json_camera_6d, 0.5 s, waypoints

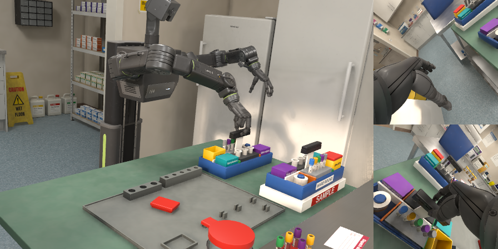R 212 28 1518, -9 97 24, 75 22 -62, 14, tips 12 25 104, 18 52 105, 1 50 105, -9 36 47, -18 35 43. L 356 -154 1893, -9 96 26, -81 -22 54, 81, tips 13 10 103, 18 -89 104, 3 -90 105, -11 -90 102, -24 -88 86. Base. Camera 552, 9 -96 -27
{"right": {"position": [0.212, 0.028, 1.518], "rotation": [0.655, -0.130, 0.744, 0.751, 0.225, -0.622], "gripper": 0.014, "thumb": [0.012, 0.025, 0.104], "index": [0.018, 0.052, 0.105], "middle": [0.001, 0.050, 0.105], "ring": [-0.009, 0.036, 0.047], "little": [-0.018, 0.035, 0.043]}, "left": {"position": [0.356, -0.154, 1.893], "rotation": [-0.574, 0.166, -0.802, -0.814, -0.224, 0.536], "gripper": 0.081, "thumb": [0.013, 0.010, 0.103], "index": [0.018, -0.089, 0.104], "middle": [0.003, -0.090, 0.105], "ring": [-0.011, -0.090, 0.102], "little": [-0.024, -0.088, 0.086]}, "base": [0.000, 0.000, 0.000]}

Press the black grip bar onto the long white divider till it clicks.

{"right": {"position": [0.208, 0.044, 1.520], "rotation": [0.661, -0.123, 0.740, 0.744, 0.234, -0.626], "gripper": 0.000, "thumb": [0.017, 0.067, 0.078], "index": [0.016, 0.030, 0.095], "middle": [0.004, 0.028, 0.091], "ring": [-0.009, 0.036, 0.047], "little": [-0.018, 0.034, 0.044]}, "left": {"position": [0.355, -0.154, 1.892], "rotation": [-0.575, 0.167, -0.801, -0.813, -0.225, 0.536], "gripper": 0.081, "thumb": [0.013, 0.010, 0.103], "index": [0.018, -0.089, 0.104], "middle": [0.003, -0.090, 0.105], "ring": [-0.011, -0.090, 0.102], "little": [-0.024, -0.088, 0.086]}, "base": [0.000, 0.000, 0.000]}
